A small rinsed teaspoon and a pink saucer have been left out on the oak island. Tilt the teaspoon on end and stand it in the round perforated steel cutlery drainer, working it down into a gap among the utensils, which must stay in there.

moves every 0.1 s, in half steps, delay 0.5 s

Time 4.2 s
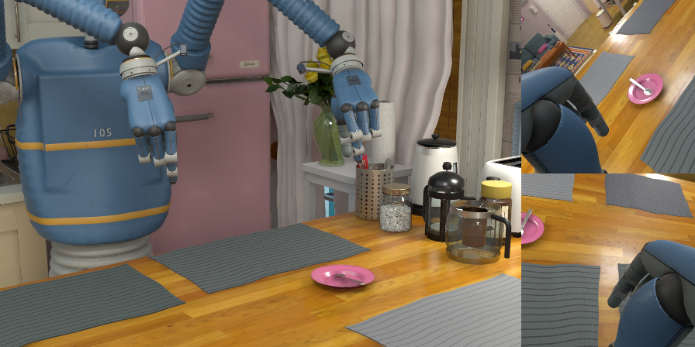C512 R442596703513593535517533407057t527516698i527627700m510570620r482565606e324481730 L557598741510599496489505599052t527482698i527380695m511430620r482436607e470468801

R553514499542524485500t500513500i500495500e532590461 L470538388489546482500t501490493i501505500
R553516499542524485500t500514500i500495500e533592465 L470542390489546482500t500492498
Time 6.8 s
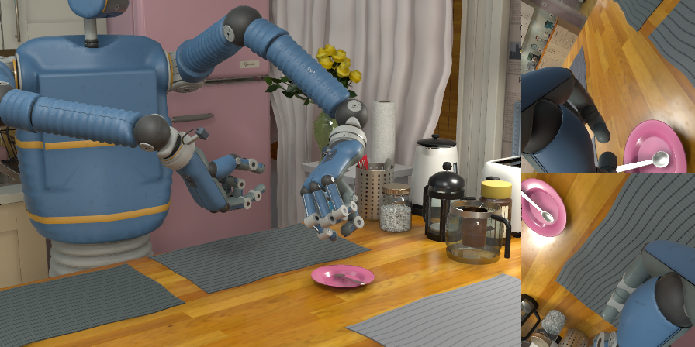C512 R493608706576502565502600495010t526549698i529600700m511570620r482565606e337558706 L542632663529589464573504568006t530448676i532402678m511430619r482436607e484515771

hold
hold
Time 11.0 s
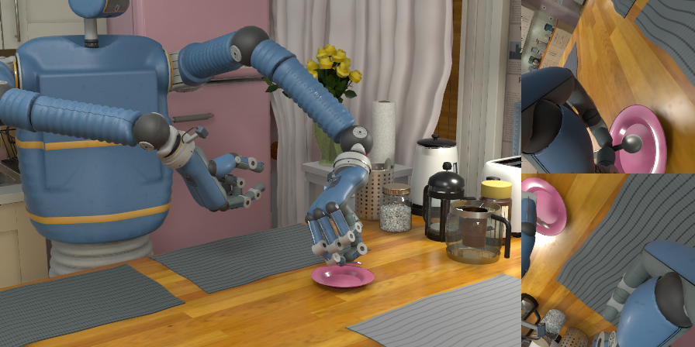C512 R493607706576502565502600495010t526549698i529600700m511570620r482565606e336557706 L544645661529588462573505568000t529440675i534414678m511430605r482433594e488528769

L440422608512462524500
L439432610512462524500
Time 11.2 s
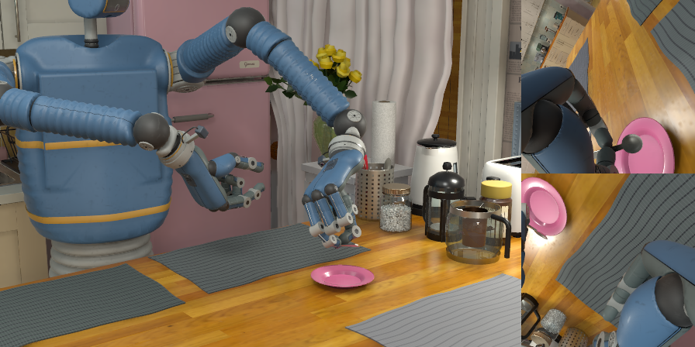C512 R493607706576502565503600495010t526549698i529600700m511570620r482565606e336557706 L541635665528590466566508575000t529440675i533414678m511428604r482432593e485515771

L438438614510462524500e439422546
L436444615510460524500e438426548
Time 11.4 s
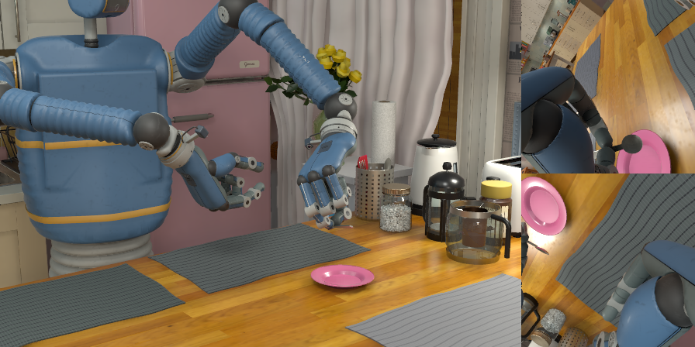C512 R493607707576502565503600495010t526549698i529600700m511570620r482565606e336557706 L537627673526592471556511582000t529440676i533414678m511428604r482432593e481503774

L436448615512460524500e438434548
L444456597511468520500e445450536
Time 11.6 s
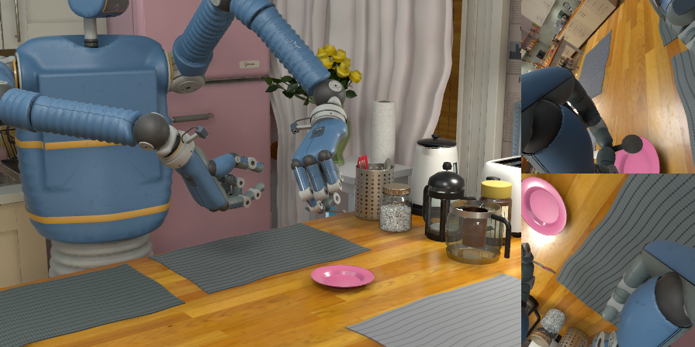C512 R493607706576501565503600495010t526549698i529600700m511570620r482565606e337557706 L532620681523594475546512588000t529440676i533414678m511428604r482432593e475492779

L457466575510476516500
L474480544
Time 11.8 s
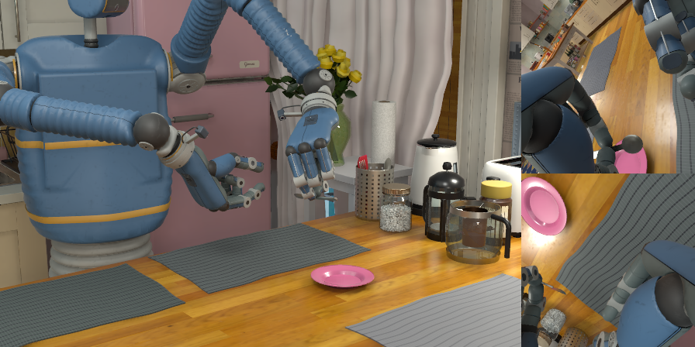C512 R493607706576501565503600495010t526549698i529600700m511570620r482565606e337557706 L527615691519596480535513593000t529440676i533414678m511428604r482432593e469483783

L487490522
L496496507505498503500
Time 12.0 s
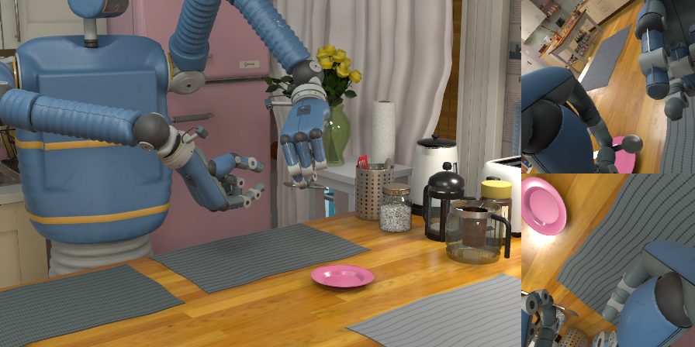C512 R493607706576502565503600495010t526549698i529600700m511570620r482565606e337557706 L522610700515597483523513597000t529440676i533414678m511428604r482432593e464475789

hold
Lt501498499i500501500m500501502r500500501
